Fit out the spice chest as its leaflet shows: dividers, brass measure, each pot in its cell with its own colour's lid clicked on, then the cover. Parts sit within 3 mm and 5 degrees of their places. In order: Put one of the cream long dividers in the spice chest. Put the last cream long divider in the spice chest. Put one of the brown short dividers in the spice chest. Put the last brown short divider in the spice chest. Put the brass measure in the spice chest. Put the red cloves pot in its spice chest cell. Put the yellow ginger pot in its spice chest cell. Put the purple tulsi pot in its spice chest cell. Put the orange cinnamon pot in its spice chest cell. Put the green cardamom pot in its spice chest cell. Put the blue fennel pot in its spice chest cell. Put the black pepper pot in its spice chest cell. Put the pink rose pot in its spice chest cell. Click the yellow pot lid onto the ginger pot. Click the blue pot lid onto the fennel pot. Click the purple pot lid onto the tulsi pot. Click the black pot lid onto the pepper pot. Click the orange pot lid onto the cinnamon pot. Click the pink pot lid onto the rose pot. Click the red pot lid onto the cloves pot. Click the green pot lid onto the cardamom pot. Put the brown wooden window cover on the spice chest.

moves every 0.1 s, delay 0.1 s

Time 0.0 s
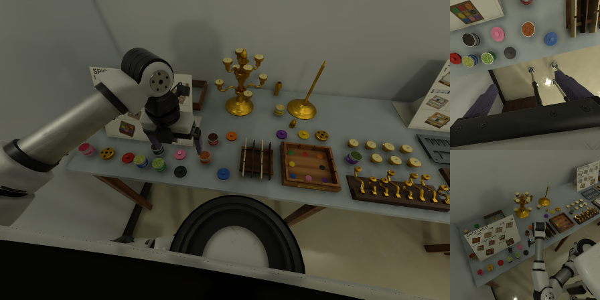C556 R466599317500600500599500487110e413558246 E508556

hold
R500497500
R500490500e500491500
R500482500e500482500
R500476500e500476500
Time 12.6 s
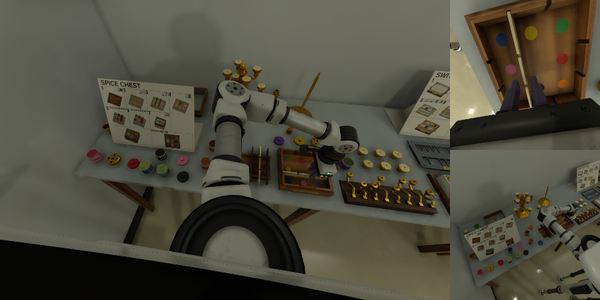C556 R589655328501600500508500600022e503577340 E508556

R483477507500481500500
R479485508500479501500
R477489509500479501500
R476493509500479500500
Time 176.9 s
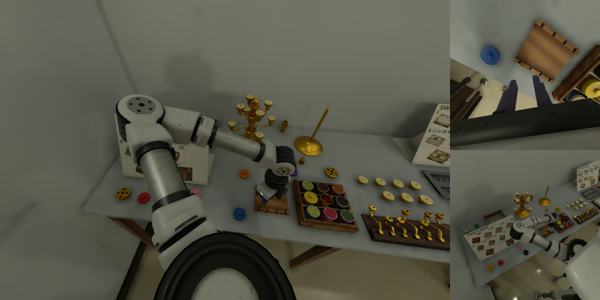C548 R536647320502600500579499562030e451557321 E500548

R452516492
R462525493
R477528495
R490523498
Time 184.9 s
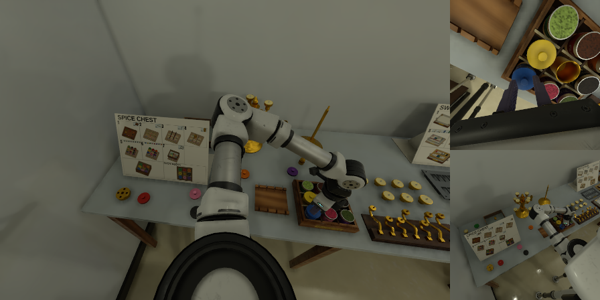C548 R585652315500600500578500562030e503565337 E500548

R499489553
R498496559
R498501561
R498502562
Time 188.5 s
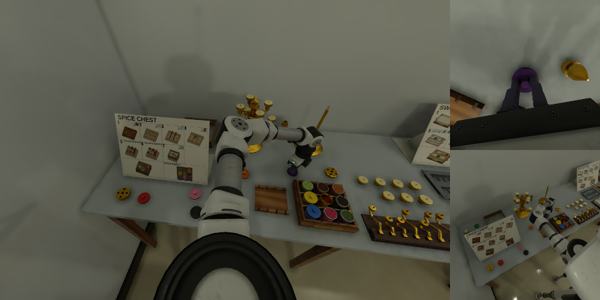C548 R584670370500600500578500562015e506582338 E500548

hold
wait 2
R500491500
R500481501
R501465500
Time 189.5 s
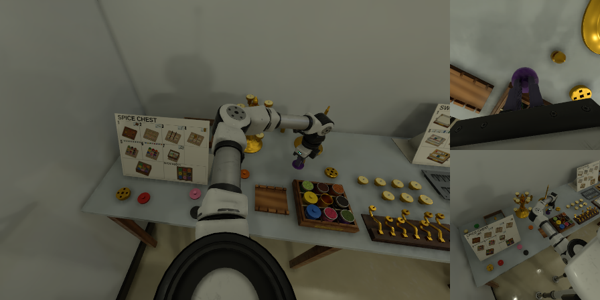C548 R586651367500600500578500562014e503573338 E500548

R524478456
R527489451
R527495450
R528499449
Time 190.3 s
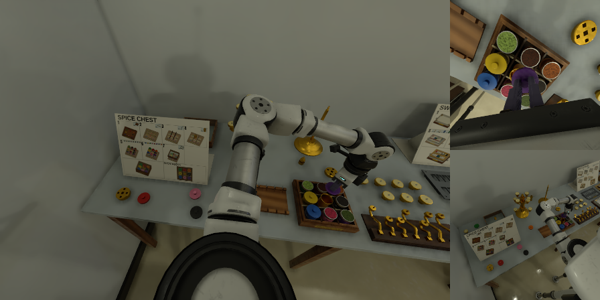C548 R606643329499600500578500562014e518565335 E500548

R524501455
R518502466
R511504479
R505504490
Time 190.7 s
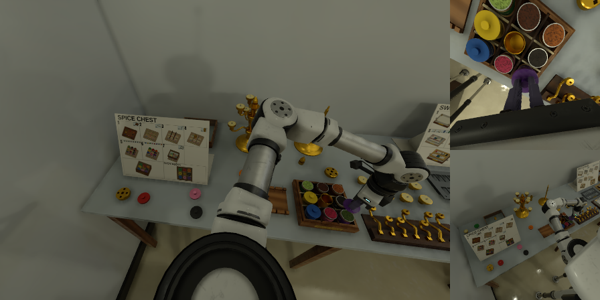C548 R615643313499600500578500562014e529565332 E500548

hold
hold
hold
R500505498
R501511497
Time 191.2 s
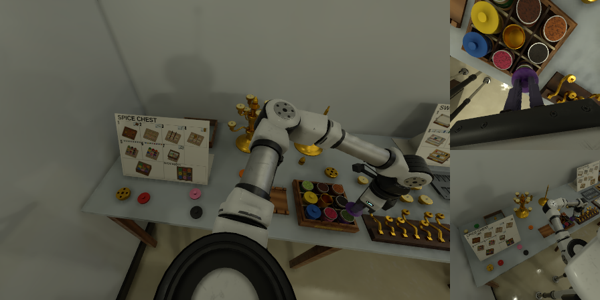C548 R616644311500600500578500562014e531566332 E500548

R501518496
R501521497
R500521498
R500517499
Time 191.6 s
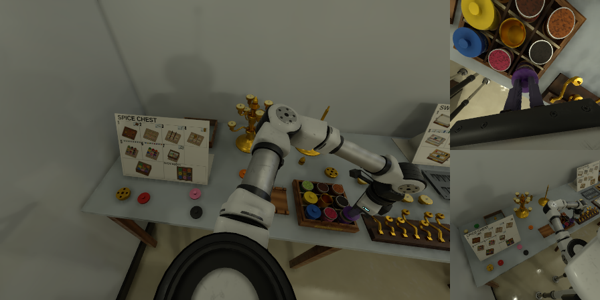C548 R616651310499600500578501562014e533569331 E500548

R499512501
R499509500
R500508500
R500508500
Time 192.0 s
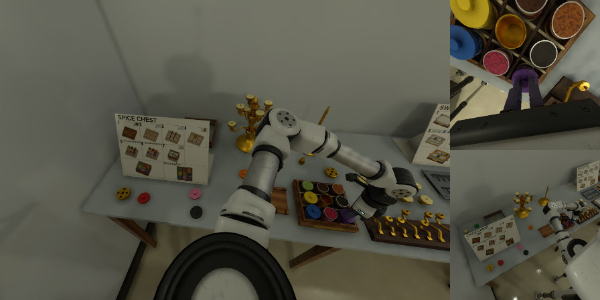C548 R616656310500600500578500562014e533572331 E500548

R500509500
R500507500
R500504500
R500501501
R500500501
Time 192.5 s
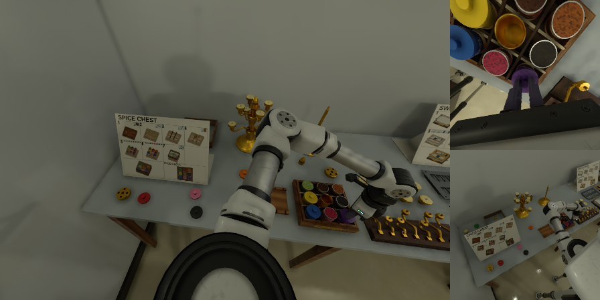C548 R617656310500600500578500562014e534572331 E500548

hold
R500500500
hold
hold
R500500500500500500516
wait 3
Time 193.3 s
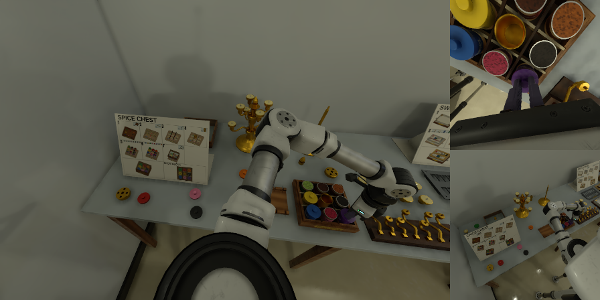C548 R616656310500600500578500562014e533572331 E500548

hold
hold
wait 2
R500491500
R497482501
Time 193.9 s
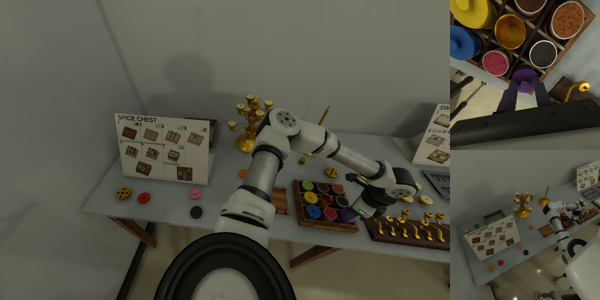C548 R616656310500600500578500562030e533572331 E500548

R483477502
R466479503
R451487504
R444494504
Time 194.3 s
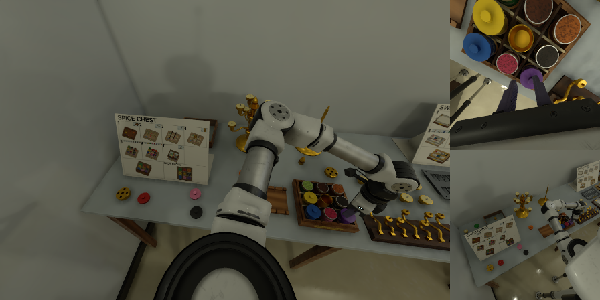C548 R610648311500600500578500562030e526567333 E500548

R441499504499500500500
R441499505
R441500505
R441500505500500500500
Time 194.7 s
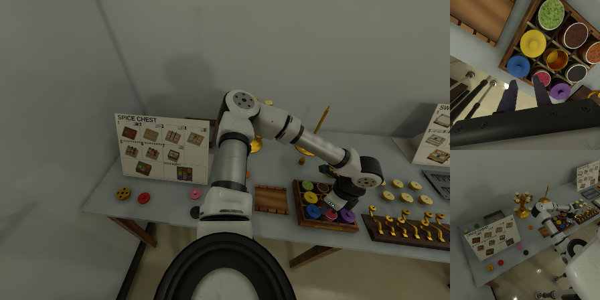C548 R587647313500600500578500562030e504562336 E500548

R441500505
R441500505
R442500505
R442500505
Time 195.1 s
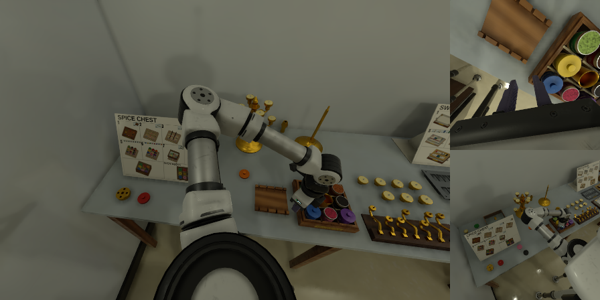C548 R563647315501600500578499562030e481558334 E500548

R442499505
R442499506
R442500506
R441500507
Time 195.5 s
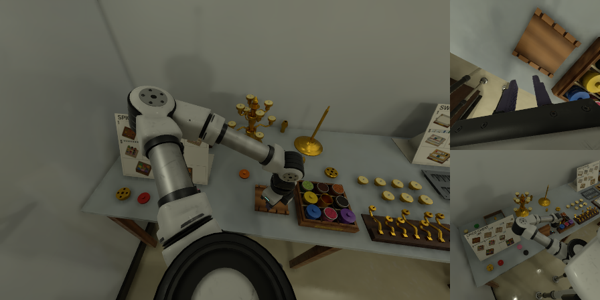C548 R540647317500600500578500562030e457554324 E500548

R442500507500500500500e443500453
R442500506e444509448
R442500506e449506444
R442500506
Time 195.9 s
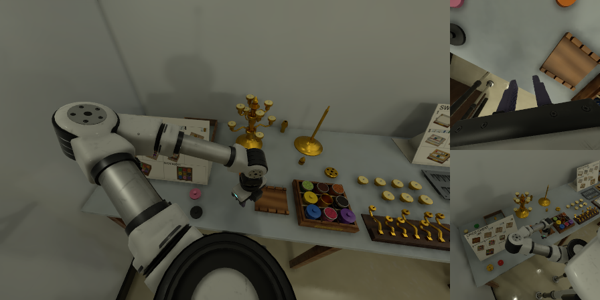C548 R516647319500600500578500562030e434553305 E500548

R442500503
R441501499
R441502497e475497438
R443504496e476511438
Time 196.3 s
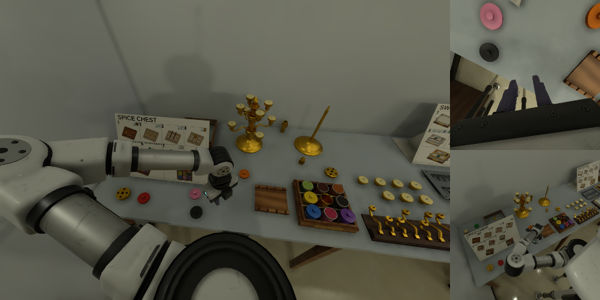C548 R492647320500600500579500562030e420551281 E500548

R450515497e481521451
R459526497500500500500e488521467
R476529498e494517487
R490524499
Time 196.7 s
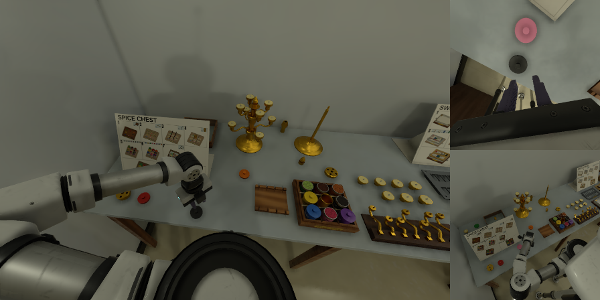C548 R471653318500600500578500562030e413557261 E500548

R499514500
hold
hold
hold
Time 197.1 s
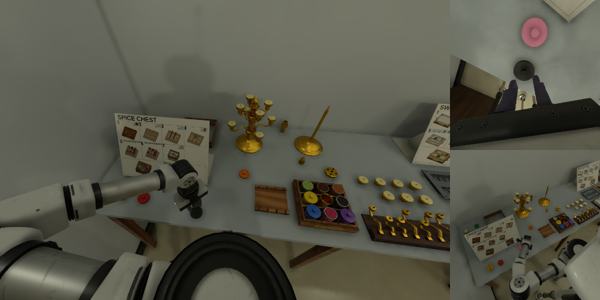C548 R469659318500600500578500562030e412561261 E500548

R499506501
R498513501
R498520500
R499524500
R500523500
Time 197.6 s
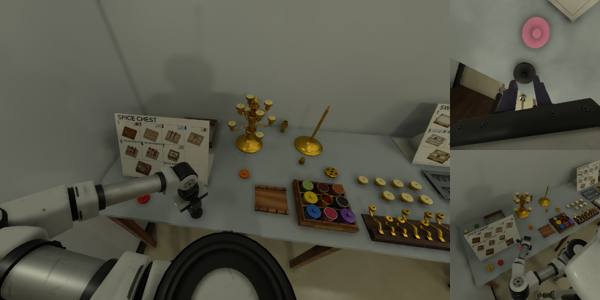C548 R468664318500600500578500562030e411564262 E500548

R501518500
R500509500
hold
hold
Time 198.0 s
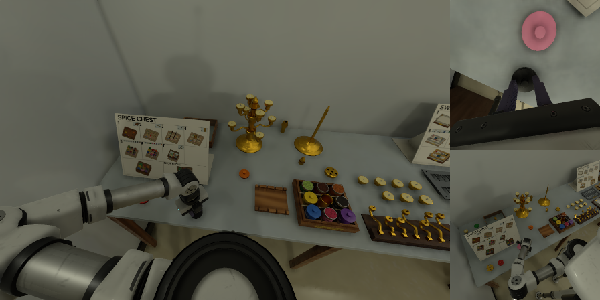C548 R468671318500600500578500562030e411569264 E500548

R500500500500500500470
hold
hold
hold
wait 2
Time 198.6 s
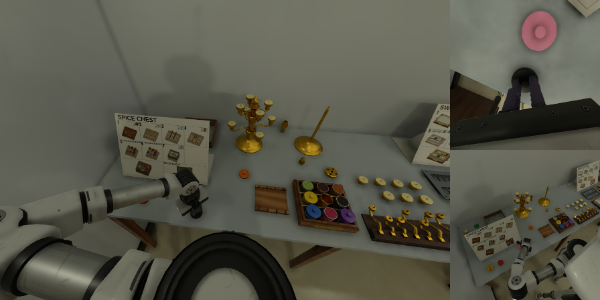C548 R468671318500600500578500562015e411569264 E500548

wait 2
R500491500
R500480500
R500465501
R502455501e503471488
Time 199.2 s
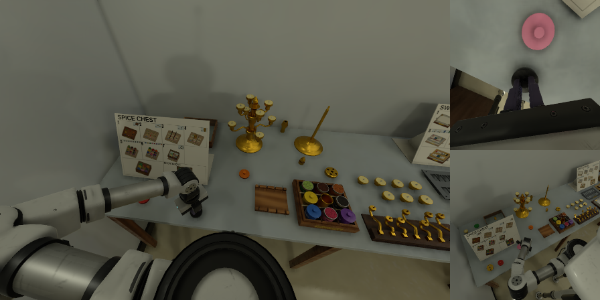C548 R468667318500600500578500562014e411566263 E500548

R513450501
R525453501
R540464503
R550476504
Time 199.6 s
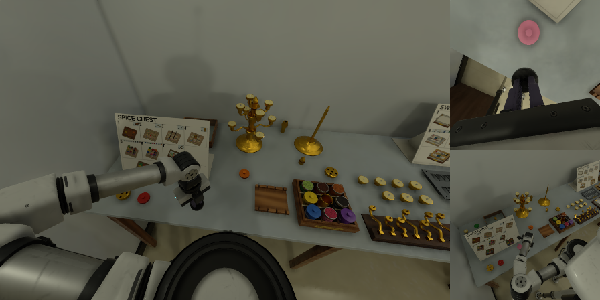C548 R473649319500600500578500562014e413554262 E500548

R556488504
R558495503
R559498502
R559499502
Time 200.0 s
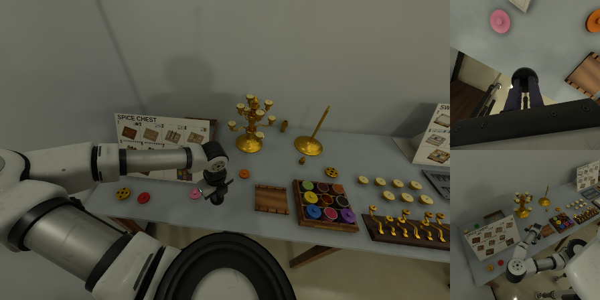C548 R494642320500600500578500562014e420552281 E500548

R558500502500500500500
R558501502
R558501501
R558500501
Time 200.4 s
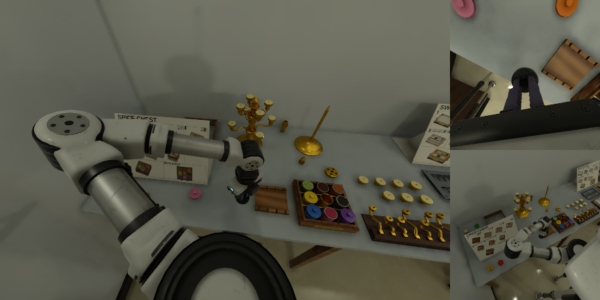C548 R518642321499600500578500562014e435554306 E500548

R558500502
R557500502
R557501502500500500500
R558501502
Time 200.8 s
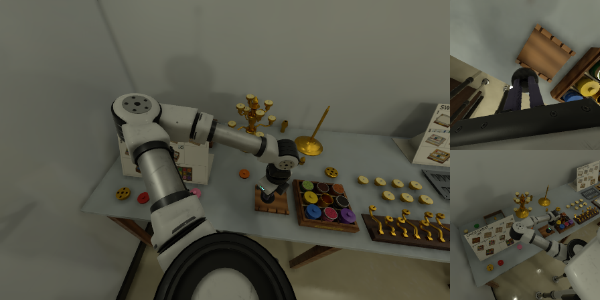C548 R541642322500600500578500562014e456557324 E500548

R558500502
R558500503
R558500503
R558501502
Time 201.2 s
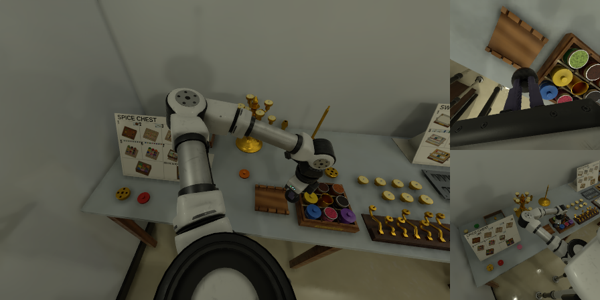C548 R565642323500600500578500562014e479560334 E500548

R558501502
R558501503501500500500
R558501503
R558501502
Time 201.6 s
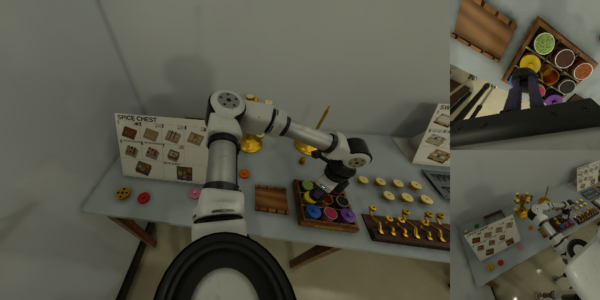C548 R588642324500600500578500562014e502563337 E500548

R556500503
R552500503
R539503502
R525505501
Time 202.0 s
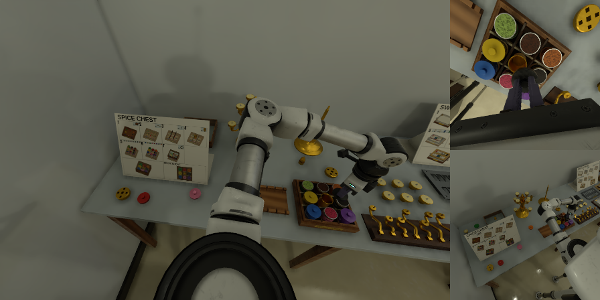C548 R611642325500600500578501562014e524567334 E500548

R511504502
hold
hold
hold
